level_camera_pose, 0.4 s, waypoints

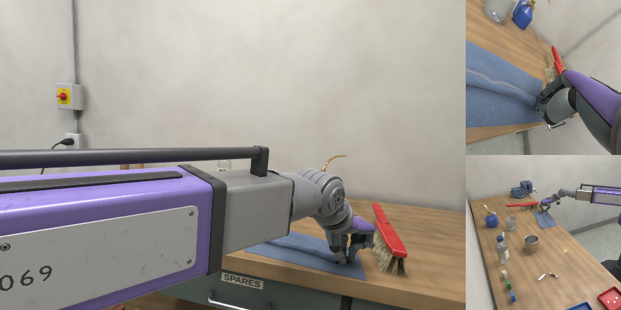R 262 285 469, 22 97 6, 73 -21 65, 6, tips 16 39 120, 23 58 122, 6 61 122, -9 31 78, -18 32 69. Camera 310, 1 16 99, 100 -7 0
R565571367522597506573479565006t500500500i500500500m500500500r500500500l500500500

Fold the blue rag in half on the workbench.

R565571368524597507572477565000t501512495i499492498m500493498r500498494l502498493
